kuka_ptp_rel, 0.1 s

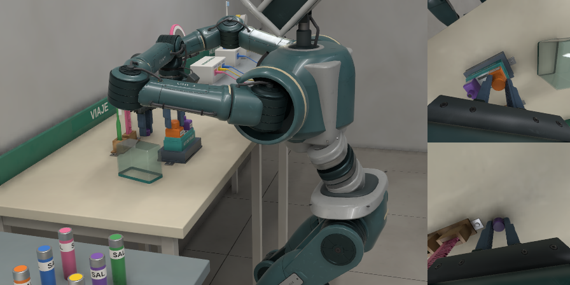R joints 106 13 -118 69 -66 75 -128, 553 -76 15, 0 0 -100, -6 -100 0, 24. L joints 102 30 -85 113 -76 96 -130, 369 74 105, -1 0 -100, 56 83 0, 28. Torso joints 293. Base. Camera -419 1525 617, 40 -86 -33, -91 -41 -3

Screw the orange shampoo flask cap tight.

R: PTP_REL {A1 -0.02, A2 -0.02, A3 0.00, A4 -0.06, A5 0.01, A6 0.01, A7 -0.03}
R: GRIP(20.2)
L: PTP_REL {A1 -0.87, A2 -0.02, A3 0.79, A4 -0.19, A5 -0.26, A6 0.47, A7 -10.50}
L: GRIP(21.1)
